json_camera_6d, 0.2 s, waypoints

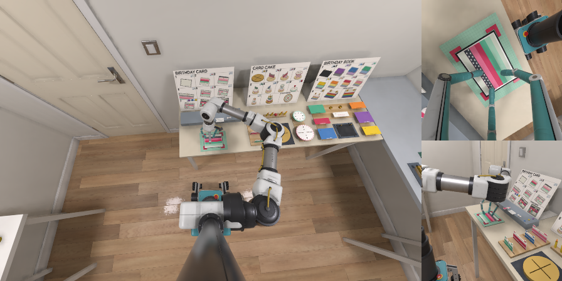R -8 -14 1034, 2 50 87, -82 50 -27, 50, tips 0 -32 200, 27 15 200, -27 16 200. Base. Camera 985, 0 -36 -93
{"arm": {"position": [-0.008, -0.014, 1.034], "rotation": [0.570, 0.707, -0.420, -0.822, 0.500, -0.274], "gripper": 0.050, "thumb": [0.000, -0.032, 0.200], "index": [0.027, 0.015, 0.200], "middle": [-0.027, 0.016, 0.200]}, "base": [0.000, 0.000, 0.000]}

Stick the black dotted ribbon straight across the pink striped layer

{"arm": {"position": [-0.008, -0.012, 1.040], "rotation": [0.570, 0.707, -0.420, -0.822, 0.500, -0.274], "gripper": 0.050, "thumb": [0.000, -0.032, 0.199], "index": [0.027, 0.015, 0.200], "middle": [-0.027, 0.016, 0.200]}, "base": [0.000, 0.000, 0.000]}
